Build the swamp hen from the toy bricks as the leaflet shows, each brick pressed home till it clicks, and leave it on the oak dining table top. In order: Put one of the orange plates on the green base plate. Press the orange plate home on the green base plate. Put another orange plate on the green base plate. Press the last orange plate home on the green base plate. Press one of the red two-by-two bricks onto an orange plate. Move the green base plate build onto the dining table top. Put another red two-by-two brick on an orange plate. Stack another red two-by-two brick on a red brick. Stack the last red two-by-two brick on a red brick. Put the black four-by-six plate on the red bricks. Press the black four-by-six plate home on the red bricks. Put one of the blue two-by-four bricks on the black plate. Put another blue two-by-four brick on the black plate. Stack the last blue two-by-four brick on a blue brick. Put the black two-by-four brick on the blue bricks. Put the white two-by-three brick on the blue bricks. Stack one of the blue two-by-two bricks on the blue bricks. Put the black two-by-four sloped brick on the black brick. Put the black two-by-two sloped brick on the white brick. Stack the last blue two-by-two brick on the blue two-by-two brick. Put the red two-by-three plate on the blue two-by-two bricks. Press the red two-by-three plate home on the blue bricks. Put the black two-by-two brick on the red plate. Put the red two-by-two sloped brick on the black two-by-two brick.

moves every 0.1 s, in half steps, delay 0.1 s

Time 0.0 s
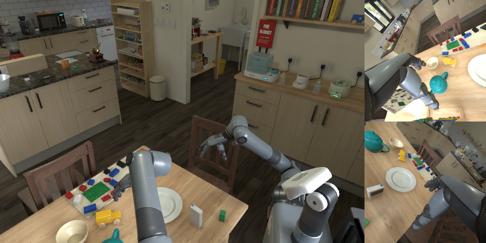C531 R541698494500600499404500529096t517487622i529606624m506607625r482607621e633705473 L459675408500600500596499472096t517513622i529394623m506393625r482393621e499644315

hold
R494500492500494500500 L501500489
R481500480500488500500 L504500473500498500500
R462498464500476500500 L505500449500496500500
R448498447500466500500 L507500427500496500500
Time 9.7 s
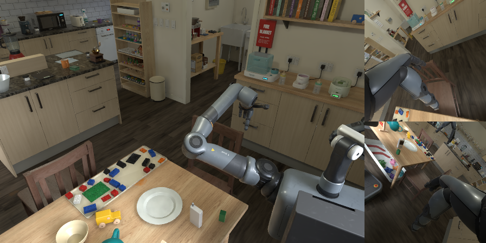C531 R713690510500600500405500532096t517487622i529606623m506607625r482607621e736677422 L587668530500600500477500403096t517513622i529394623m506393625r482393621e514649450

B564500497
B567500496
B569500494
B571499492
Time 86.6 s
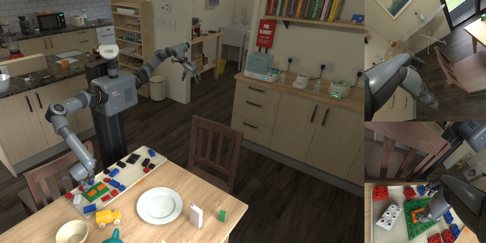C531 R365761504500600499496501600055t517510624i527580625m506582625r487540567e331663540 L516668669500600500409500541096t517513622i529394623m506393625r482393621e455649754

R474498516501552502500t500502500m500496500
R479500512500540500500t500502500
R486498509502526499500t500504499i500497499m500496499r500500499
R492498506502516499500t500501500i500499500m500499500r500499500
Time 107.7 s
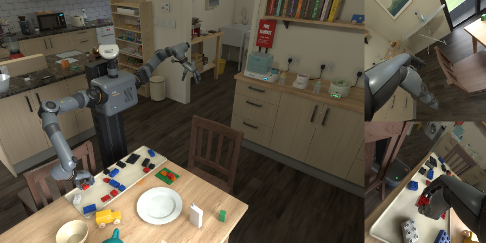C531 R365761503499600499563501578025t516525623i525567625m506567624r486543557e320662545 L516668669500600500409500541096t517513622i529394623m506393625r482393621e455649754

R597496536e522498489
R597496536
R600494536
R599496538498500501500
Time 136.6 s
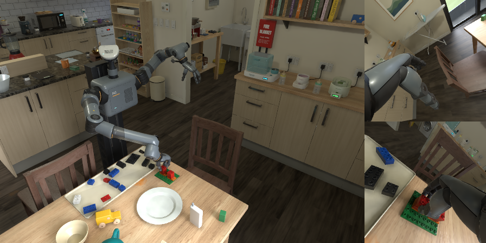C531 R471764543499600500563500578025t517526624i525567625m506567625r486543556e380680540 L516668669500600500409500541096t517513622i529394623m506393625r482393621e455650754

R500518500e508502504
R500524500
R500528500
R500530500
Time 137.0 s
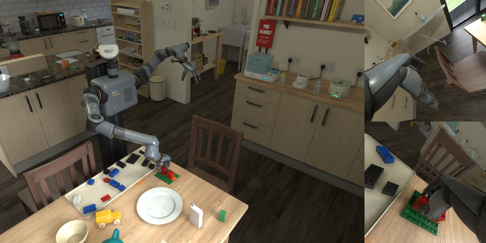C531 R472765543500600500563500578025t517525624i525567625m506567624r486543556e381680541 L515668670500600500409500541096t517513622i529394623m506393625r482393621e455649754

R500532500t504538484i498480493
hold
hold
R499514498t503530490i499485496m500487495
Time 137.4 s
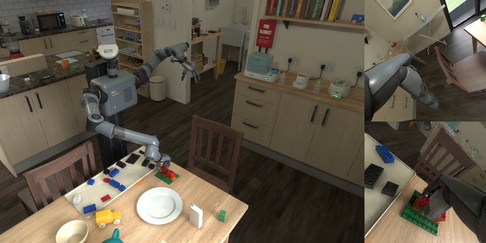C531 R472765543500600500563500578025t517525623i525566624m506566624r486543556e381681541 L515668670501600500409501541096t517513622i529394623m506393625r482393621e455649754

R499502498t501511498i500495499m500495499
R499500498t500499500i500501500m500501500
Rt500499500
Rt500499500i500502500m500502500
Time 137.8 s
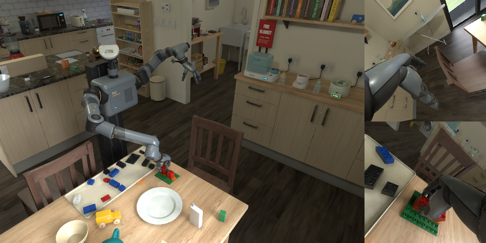C531 R472764543499600500563500578029t516523624i525568625m506568624r486543556e381680540 L516669669500600500409500541096t517513622i529394623m506393625r482393621e455649754

R500500500t500498500i500502500m500502500
R500490500t500495500i501505500m500505500r500499502
R500476500i501505500m500506500r500499505
R500460500t501498500m500504500r500499505
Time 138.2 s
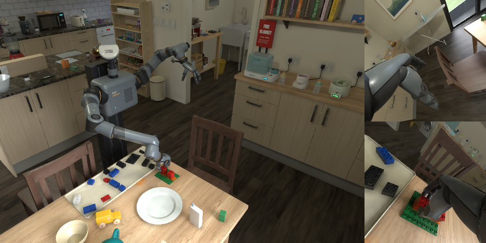C531 R472763543499600500563500578036t516520624i526571625m506571624r487542557e381680540 L516668669500600500409500541096t517513622i529394623m506393625r482393621e455649754

R498452501r500499505
R500454500t500501500r500499505e495468497
R500464500t500501500r500499505e495472497
R500480500e496490498
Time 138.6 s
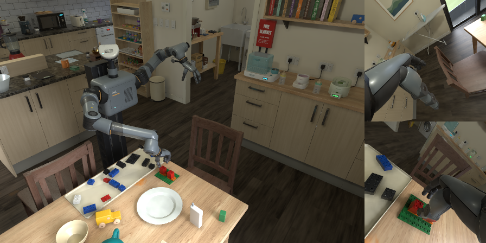C531 R471753543500600500563500578039t517519624i526574625m506574624r487541564e378675539 L516668669500600500409500541096t517513622i529394623m506393625r482393621e455649754

Re496500498
hold
hold
hold
Rt500497501i501505501m500496498
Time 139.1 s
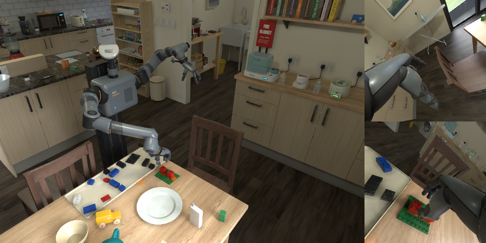C531 R471752543499600500563500578039t517519624i526574625m506574624r487540566e378673539 L516668669500600500409500541096t517513622i529394623m506393625r482393621e455649754

Rt500487501i502515502m500483488
Rt500476500i502522501m500471468
Rt500473498i502525498m500475459
Rt500479497i502517497m500487465
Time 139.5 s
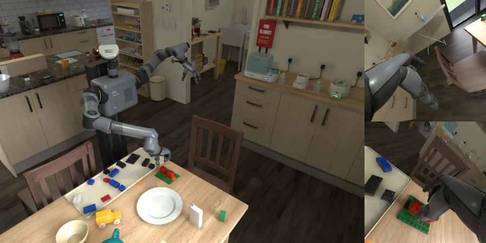C531 R471752543499600500563500578052t517503625i528592627m506551603r487540566e378673539 L516668669500600500409500541096t517513622i529394623m506393625r482393621e455649754

Rm500497484
Rm500499494
Rm500500496
R498500501500498500500t500502501i500498501
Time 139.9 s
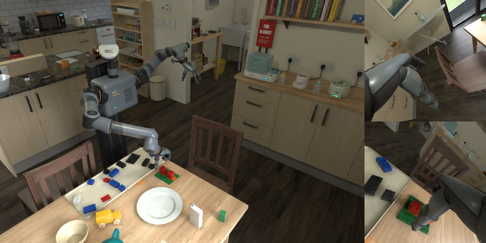C531 R471752543499600500563500578070t517487622i529603624m506544578r487540567e378673539 L516668669500600500409500541096t517513622i529394623m506393625r482393621e455649754

R489500509500490500500t500508502i499492501
R477500516500480500500t500511502i499489501
R461500525500464500500t500511501i499489499
R447500533500452500500t500510498i499491495
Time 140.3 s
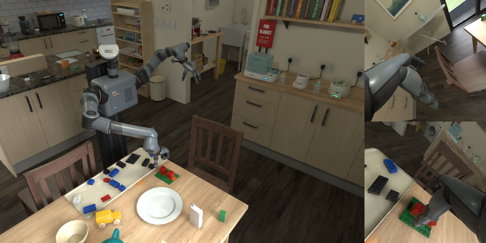C531 R468752545499600500554500584057t517496624i528593626m506544575r487540566e377673539 L516668669500600500409500541096t517513622i529394623m506393625r482393621e455649754

R438500541500444500500t500510493i499491489e485492494
R432500543500438500500t500511488i500496493
R432500546500436500500t500505493i500497493
R433502545498436501500t500503494i500498497
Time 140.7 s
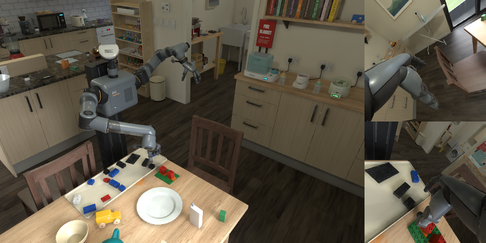C531 R455752554500600500514500599038t517510616i527583617m506544575r487540567e373673538 L516668669500600500409500541096t517513622i529394623m506393625r482393621e455649754

R435506544498436501500t500503502i499494498m500500499r500500499e496494498
R436508542501436502500t500501498i500499499m500500501r500500501e499496498
R433512545501436502500m500500501e497498497
R427516547501436502500m500500501r500500501e492502496
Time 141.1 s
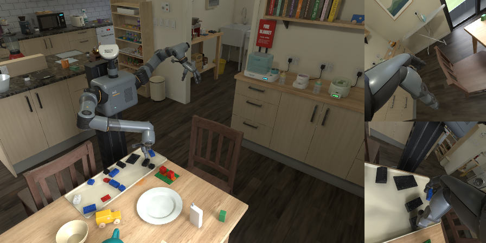C531 R439754565500600499461501592034t517512613i527580614m506544575r487540567e371672537 L516668669500600500409500541096t517513622i529394623m506393625r482393621e455649754

R427518547500438500500e493498498
R430522545500440500500
R438522541500446503500
R448520535500452503500
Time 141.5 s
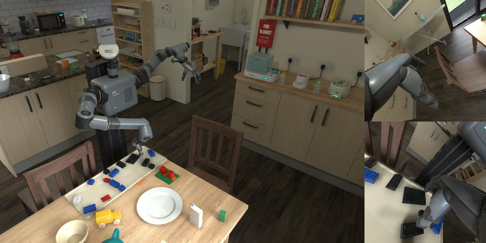C531 R425758574501600500428501569035t517511612i527581614m506544575r487540567e370672537 L516668669500600500409500541096t517513622i529394623m506393625r482393621e455649754

R462514526500464500500
R476508518500478500500
R488504507501490502500
hold
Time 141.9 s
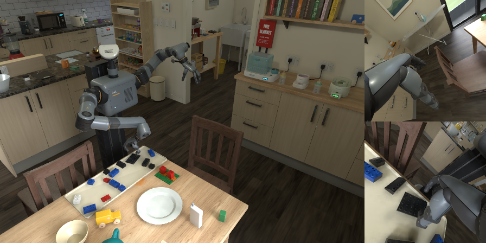C531 R418760579500600500414501550035t517511612i527581614m506544575r487540567e370674537 L516668669500600500409500541096t517513622i529394623m506393625r482393621e455649754

R500500500500500500500
hold
hold
R502524499
R504546499500498500500
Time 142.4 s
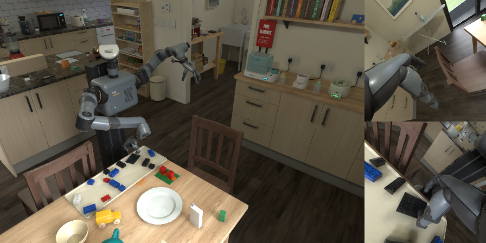C531 R418760579500600500413500550035t517511612i527581614m506544575r487540567e370674537 L516668669500600500409500541096t517513622i529394623m506393625r482393621e455649754

R503542500e518520506
R500528500e511510504
R500518500
R498518501
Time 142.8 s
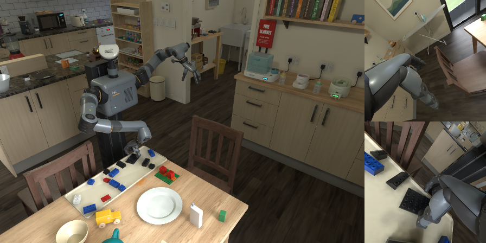C531 R418769579500600500413500549035t517511612i527581614m506544575r487540567e373678538 L516668669500600500409500541096t517513622i529394623m506393625r482393621e455649754

R500516500
R500514500
R500510500
R500508500
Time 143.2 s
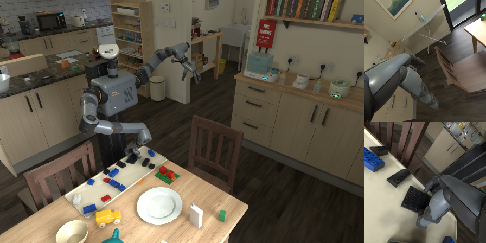C531 R418772579500600500413500549035t517511612i527581614m506544575r487540567e373680538 L516668669500600500409500541096t517513622i529394623m506393625r482393621e455649754

R500506500
R500506500
hold
hold
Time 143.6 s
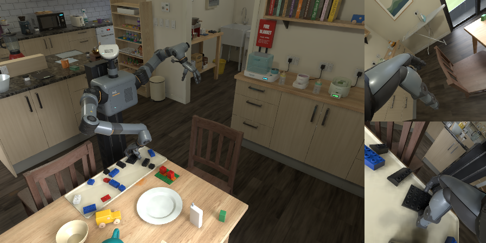C531 R418774579500600500413500549035t517511612i527581613m506544575r487540567e374681538 L516668669500600500409500541096t517513622i529394623m506393625r482393621e455649754

R500502500
Rt500503496i500498496
Rt500505496i500495496
R500502500t500501500i500497498
Rt500502501i500495501m500500499r500500499
Rt500504501i499492501m500500497r500500497
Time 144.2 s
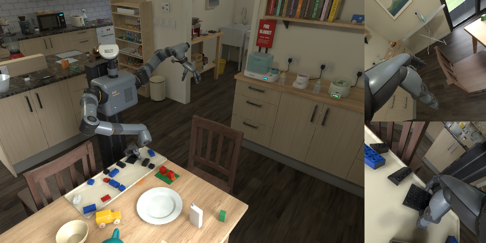C531 R418774579500600500413500549035t517513610i527583611m506544575r487540567e374681538 L516668669500600500409500541096t517513622i529394623m506393625r482393621e455649754

Rt500505500
Rt500506499i499494499m500500497r500500497
R502498499m500500497r500500497
R502492499m500500497r500500497
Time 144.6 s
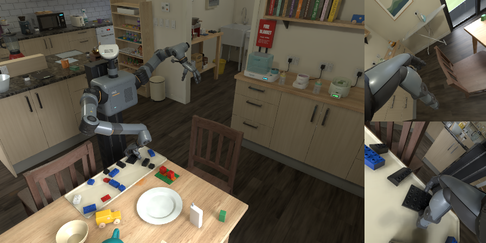C531 R418774579500600500413500549035t517511611i527581613m506544572r487540564e374681538 L516668669500600500409500541096t517513622i529394623m506393625r482393621e455649754

R500486500
R500480500t501506499m500500497r500500497
R499476498
R499474498
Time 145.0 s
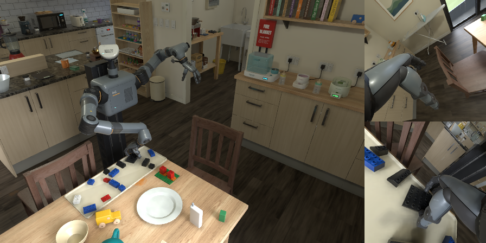C531 R418771579500600500413500549035t516512611i527581613m506544569r487540561e373680538 L516668669500600500409500541096t517513622i529394623m506393625r482393621e455649754

R498472501m500500497r500501497
R500472500
R500482500
Rm500501498r500501499
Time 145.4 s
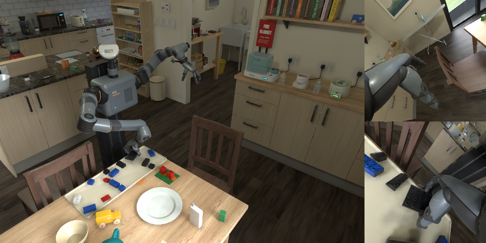C531 R418765579500600500413500549035t516512611i527581613m506544566r487541558e371677537 L516668669500600500409500541096t517513622i529394623m506393625r482393621e455649754

hold
R500500500
R502498499500502500500
R511496491500510500500
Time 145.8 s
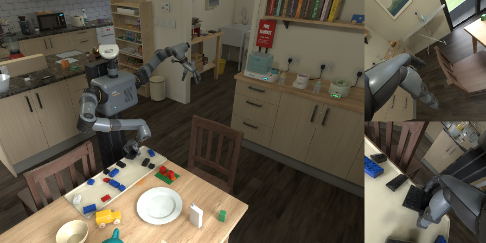C531 R418764579500600500413500550035t516512611i527581613m506545564r487542557e371676537 L516668669500600500409500541096t517513622i529394623m506393625r482393621e455649754

R523494484500520500500e503494500
R538488474500534500500e507490502
R552484465498546501500
R562482459500554500500
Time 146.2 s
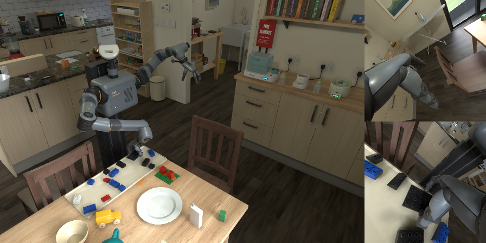C531 R425762575500600500424500565035t516512611i527581613m506545564r487542557e372675537 L516668669500600500409500541096t517513622i529394623m506393625r482393621e455649754

R567482455500560500500
R568480451500562500500
R567482452500560500500
R568486454500560500500e517498504
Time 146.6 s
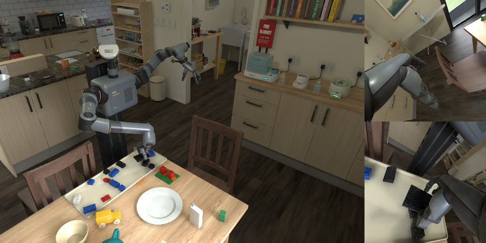C531 R439758565499600500460500592035t516512611i527581613m506545564r487542557e373675537 L516668669500600500409500541096t517513622i529394623m506393625r482393621e455649754

R570488453498560501500
R570490453500562500500
R568494451499564498500t502506499r500501500
R571496451499564498500e514502504
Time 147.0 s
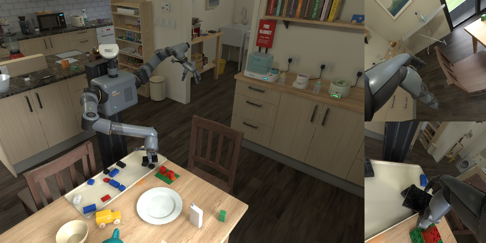C531 R454756554498600500506500600035t517512611i527581613m506545564r487542557e376676539 L516668669500600500409500541096t517513622i529394623m506393625r482393621e454648754

R571498451499564498500e521498506
R573498450499564498500
R570498453499562498500
R558504460500556500500
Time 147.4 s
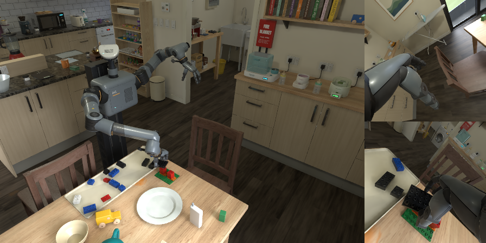C531 R470756543498600501551501586035t517512611i527581613m506545564r486543557e380676540 L516668669500600500409500541096t517513622i529394623m506393625r482393621e455649754

R546506467499546498500
R529514481499528498500
R515522490
R506518498
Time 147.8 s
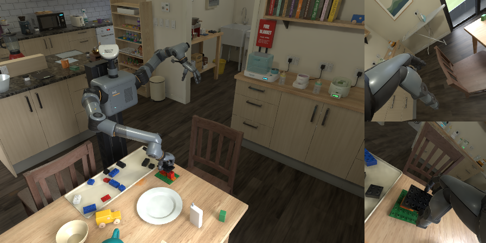C531 R478758537498600501573500568035t518512611i527581613m506545564r486543557e384678542 L516668669500600500409500541096t517513622i529394623m506393625r482393621e455649754

hold
hold
hold
hold
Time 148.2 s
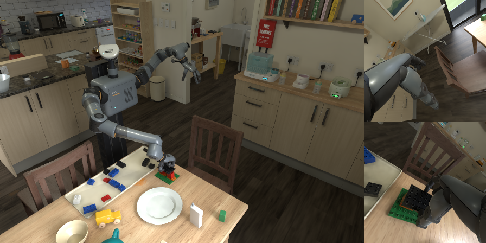C531 R479759537498600501573500568035t518512611i527581613m506545564r486543557e385680542 L516668669500600500409500541096t517513622i529394623m506393625r482393621e455649754

R500504497500498500500
R502508496500496500500
R502510499500496500500e512502505
R501510502
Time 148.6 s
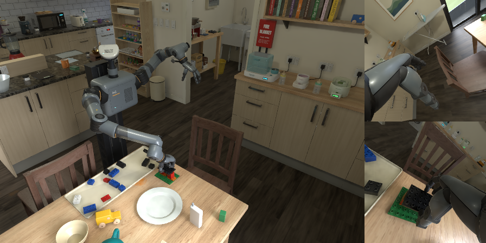C531 R479760536499600501572500569035t518512611i527581613m506545564r486543557e386681543 L516668669500600500409500541096t517513622i529394623m506393625r482393621e455649754

hold
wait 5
R498502501
R498504501
R500506500
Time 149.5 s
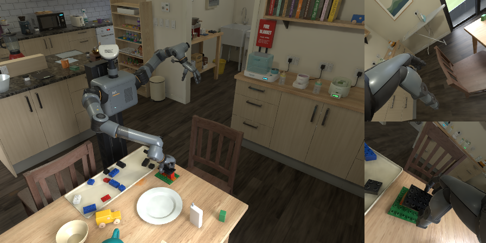C531 R479761537499600501572500570035t518512611i527581612m506545564r486543557e387680543 L516668669500600500409500541096t517513622i529394623m506393625r482393621e455649754

R500508500
R500512500
R500514500
R500516500
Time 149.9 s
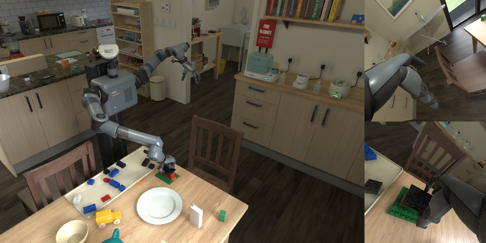C531 R479762536499600501572500570035t518512611i527581612m506545564r486543557e387681543 L516668669500600500409500541096t517513622i529394623m506393625r482393621e455649754

R500518500
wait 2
R500508500t500508500i499491499
R500498500t500507500i499492499
R500494500t500502500i500497500
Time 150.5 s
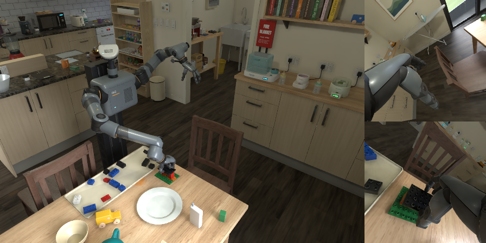C531 R479762537499600501572500570035t518512611i527581612m506545564r486543557e387681543 L516668669500600500409500541096t517513622i529394623m506393625r482393621e455649754

R500490500t500499500i500501500
Rt500499502i500502502
Rt500498502i500503503
R499492498t500498503i500502503m500499504r500499504
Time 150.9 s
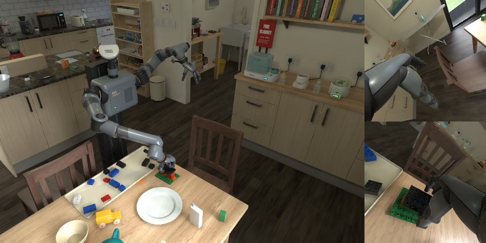C531 R479760537498600501572500570036t517511612i527582612m506545564r486543557e387680543 L516668669500600500409500541096t517513622i529394623m506393625r482393621e455649754

R499486498t500503497i500496496m500499511r500497510
R495488504t500510494i499489494
R491496508t500512494i499487495m500500507
R489502506500502500500t500510497i499489498
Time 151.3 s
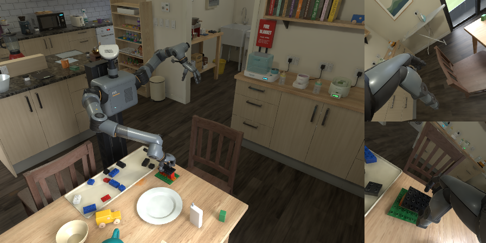C531 R479758537498600501572500570031t517514611i527579611m506544573r487540565e385679542 L516668669500600500409500541096t517513622i529394623m506393625r482393621e455649754

R492504506t500509499i499490499
R492504506499502498500t500510500i499495500
R491502508t500507500i499495500
R489502506t500505500i499495500
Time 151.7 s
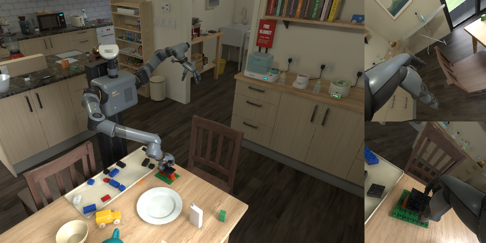C531 R477759538499600500572500569013t517526608i526566609m506544575r487540566e383678541 L516668669500600500409500541096t517513622i529394623m506393625r482393621e455649754

R491502508500502500500t501494499i500497499
R492502506t500496500i500498500e489492496
R492502506502502499500t500501500e492490496
R491502508t500503500
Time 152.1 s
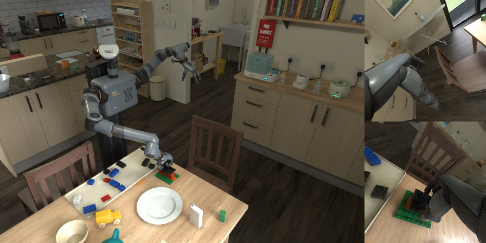C531 R475759540499600500573500568011t518526607i525562609m506544575r487540566e380677540 L516668669500600500409500541096t517513622i529394623m506393625r482393621e455649754

R491502508500502500500t500504500
R489502506t500501499i500498499
R491504505499502498500t500503498i499495498m500500498r500500498
R495510504t500499500i500499500m500500501r500500501
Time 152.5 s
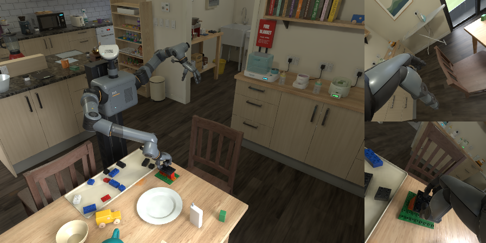C531 R473760541500600500574500567007t517530608i525561609m506544575r487540567e378676539 L516668669500600500409500541096t517513622i529394623m506393625r482393621e455649754

R498516501t500502499i500498499m500500499r500500499
R500522500t500501501i500503501m500500501r500500501
R500528500t500501501
R499536498i500504503
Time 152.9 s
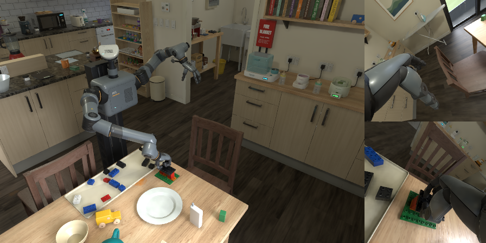C531 R472762542501600500575500566003t518532606i525559607m506544574r487540566e378677539 L516668669500600500409500541096t517513622i529394623m506393625r482393621e455649754

R500540500
R499540498i500505504
R499538498i500503503
R499522498t500502502i500500502m500500499r500500499
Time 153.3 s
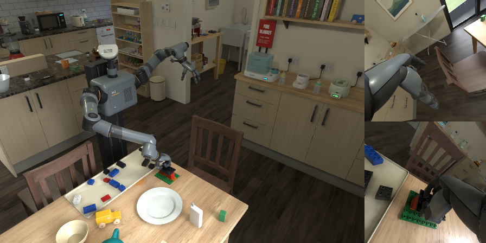C531 R472763542502600500575499566003t518532605i525558606m506544575r487540567e378678539 L515668670501600499409501541096t517513622i529394623m506393625r482393621e455649754

R499504498t500504501i500497501m500500497r500500497
R499490498t501505500i500496500e499482498
R505482496t500504500m500500497r500500497e503486500
R532480476t499496502i500505502m500500503r500500503e522520511
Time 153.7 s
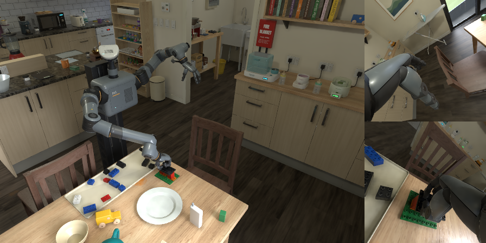C531 R472762541500600500575500567000t518535606i525556607m506544572r487540564e377677539 L516669669500600500409500541096t517513622i529394623m506393625r482393621e455649754

R561490455m500500503r500500503e560558528
R561500452e565554537
R532504476
R506500492
